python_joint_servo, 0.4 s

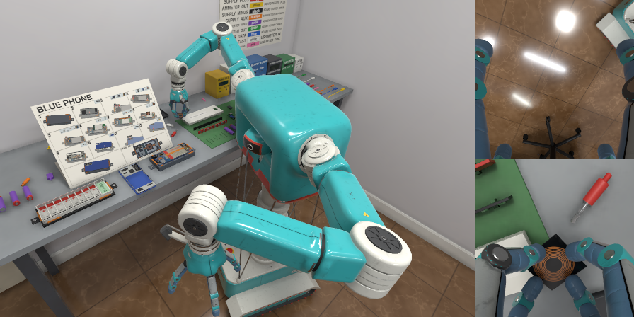R joints 55 115 -59 132 102 -70 78, 305 -444 77, 1 0 -100, 71 -70 0, 30, tips 0 -20 123, 22 0 123, 0 23 123, -25 0 122. L joints 70 89 -51 108 -78 97 -53, 423 413 155, 0 0 -100, 0 -100 0, 126, tips 0 73 123, 73 0 123, 0 -73 123, -73 0 123. Torso joints 324. Base. Camera 500 718 729, -31 -72 -62, -93 36 6
right.servo_j([0.964, 2.001, -1.034, 2.301, 1.784, -1.229, 1.366])
right.gripper.move(0.030)
right.move_thumb(0.000, -0.020, 0.123)
right.move_index(0.022, 0.000, 0.123)
right.move_middle(0.000, 0.023, 0.123)
right.move_ring(-0.025, 0.000, 0.122)
left.servo_j([1.227, 1.561, -0.887, 1.879, -1.359, 1.700, -0.924])
left.gripper.move(0.126)
left.move_thumb(0.000, 0.073, 0.123)
left.move_index(0.073, 0.000, 0.123)
left.move_middle(0.000, -0.073, 0.123)
left.move_ring(-0.073, 0.000, 0.123)
torso.move(0.324)
base.move(0.000, 0.000, 0.000)

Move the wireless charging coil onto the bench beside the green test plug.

right.servo_j([0.959, 2.115, -1.222, 2.056, 1.873, -1.133, 0.820])
right.gripper.move(0.015)
right.move_thumb(0.000, -0.016, 0.122)
right.move_index(0.017, 0.000, 0.121)
right.move_middle(0.000, 0.016, 0.121)
right.move_ring(-0.020, 0.000, 0.121)
left.servo_j([1.228, 1.562, -0.886, 1.880, -1.358, 1.701, -0.924])
torso.move(0.323)
